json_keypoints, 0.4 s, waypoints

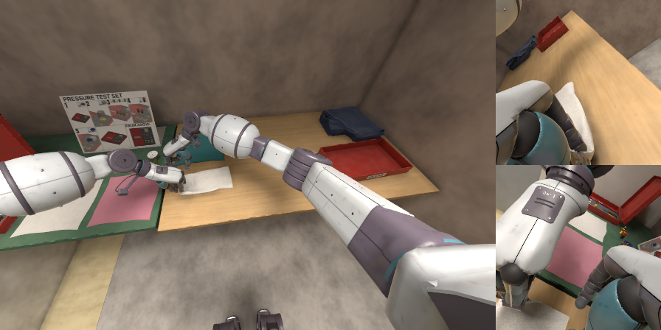R 687 246 87, -9 4 -100, -2 100 4, 17, tips 22 31 153, 23 84 155, 9 54 92. L 585 248 56, 10 -2 -99, -12 99 -3, 0, tips 22 -44 154, 25 -65 155, 9 -56 78. Base. Camera 155 -9 699, 64 -7 -77, -12 -99 0
{"right": {"points": [697.2, 241.1, 206.7, 687.0, 226.9, 86.5, 686.4, 264.3, 88.0], "thumb": [21.9, 31.3, 152.7], "index": [22.9, 84.2, 154.6], "middle": [8.7, 54.2, 91.6]}, "left": {"points": [573.2, 250.4, 175.0, 583.8, 258.0, 55.3, 586.2, 238.2, 55.9], "thumb": [21.8, -44.4, 154.1], "index": [25.4, -65.4, 155.3], "middle": [8.8, -56.1, 78.4]}, "base": [0.0, 0.0, 0.000]}

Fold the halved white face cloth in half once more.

{"right": {"points": [688.7, 258.1, 171.1, 679.0, 243.7, 50.8, 678.3, 282.3, 52.4], "thumb": [20.9, 30.4, 152.7], "index": [22.1, 85.1, 154.5], "middle": [8.7, 54.2, 92.6]}, "left": {"points": [573.2, 250.4, 175.3, 583.8, 258.0, 55.6, 586.2, 238.2, 56.3], "thumb": [22.9, -62.7, 148.4], "index": [27.9, -48.6, 149.4], "middle": [8.8, -56.2, 78.3]}, "base": [0.1, 0.0, 0.000]}
